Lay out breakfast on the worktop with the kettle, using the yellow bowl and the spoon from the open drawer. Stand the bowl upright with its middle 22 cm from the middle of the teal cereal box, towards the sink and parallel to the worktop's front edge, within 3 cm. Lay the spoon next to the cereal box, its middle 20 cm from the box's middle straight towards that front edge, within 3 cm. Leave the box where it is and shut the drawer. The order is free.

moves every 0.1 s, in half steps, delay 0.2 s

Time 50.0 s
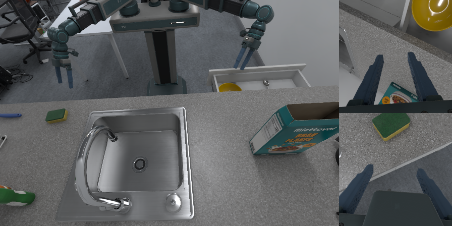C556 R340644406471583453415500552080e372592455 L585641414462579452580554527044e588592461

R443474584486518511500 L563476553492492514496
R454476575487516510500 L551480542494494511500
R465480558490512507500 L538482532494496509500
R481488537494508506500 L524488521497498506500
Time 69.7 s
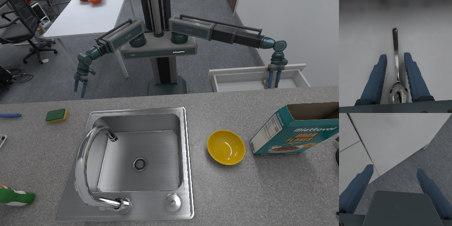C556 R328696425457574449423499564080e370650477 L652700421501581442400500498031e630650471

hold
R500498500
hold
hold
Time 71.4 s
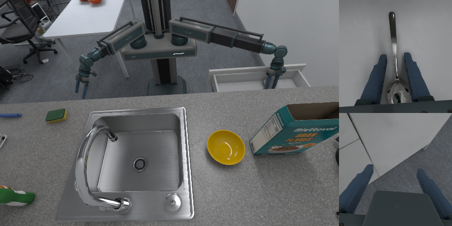C556 R328697425457574449423499564080e370650477 L651708423500591459400500499031e630650463

hold
hold
L499498501
hold
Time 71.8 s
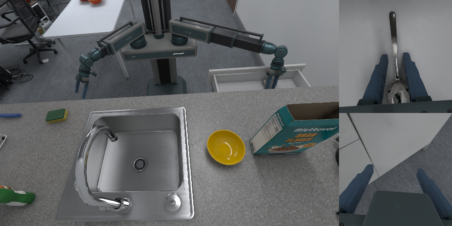C556 R328697425457574449423499564080e370650477 L651708423500591459400500499013e631650463

hold
hold
L499494499494498500500
L499488499490494499500
L496486499487488499500
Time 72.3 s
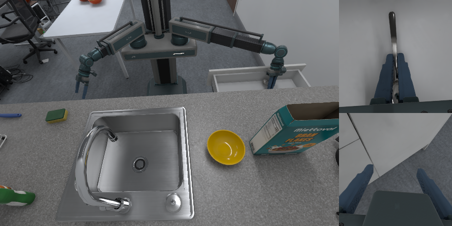C556 R328697425457574449423499564080e370650477 L651707422500591458400500499007e630650463

L494484497487482499500
L494484494487476499500
L494482494486472497500
L496482496486472497500
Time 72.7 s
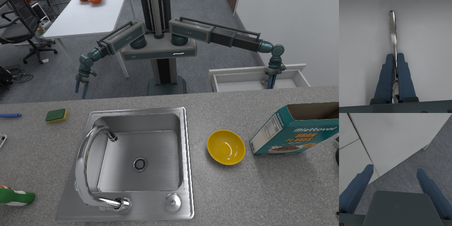C556 R328697425457574449423499564080e370650477 L650705421508586450401500484007e626650467

L496484499489474497500
L497488497491480497500
L497490497494486497500
L497494500496492499500
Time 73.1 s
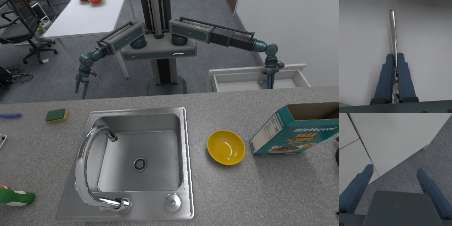C556 R328697425457574449423499564080e370650477 L650702421518582446405500468007e618650469

L499496501
hold
L500498500500500500500
hold
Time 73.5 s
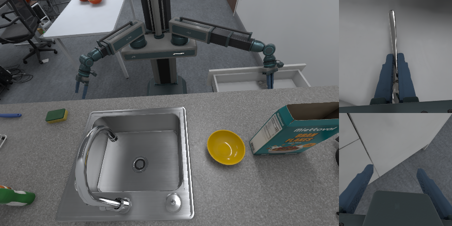C556 R328697425457574449423499564080e370650477 L650702421520581445406500465006e617650470

R499492501e500494500 L499490501e500494500
R499480501e500482500 L499478501e500482500
R499466501e500468500 L500464503e500468500
R499452501e503460503 L499452501e499460501
R499442501e504454504 L499442501e497454506
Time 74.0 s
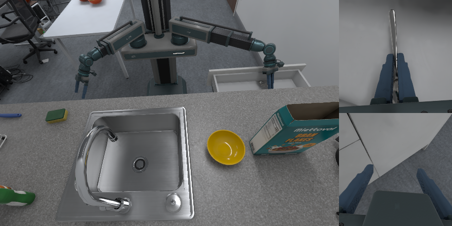C556 R328694425457574449423499564080e370647477 L650699420520581445406500465006e617647470

R500440503e506454506 L499440501e497454506
R500442500e504454504 L501442501e499454504
R500444500e501454501 L500442500e500454503
R500446500e500454500 L500444500e499454501
